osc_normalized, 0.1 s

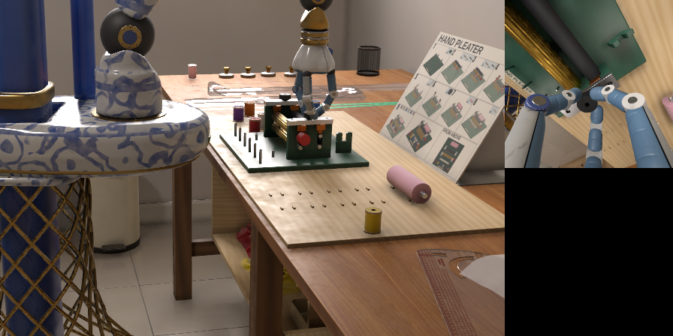R 453 44 927, 0 0 -100, 58 -82 0, 20, tips 0 -19 146, 15 2 144, -8 18 145. Base. Camera 295 -1752 1338, 2 96 -29, 100 -1 2

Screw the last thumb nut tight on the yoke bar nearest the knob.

[0.000, 0.000, 0.000, 0.001, -0.001, -0.322, 0.98, 0.003, 0.006, -0.006, 0.000, 0.012, 0.001, 0.000, 0.000, 0.000, 0.000, 0.000, 0.000]
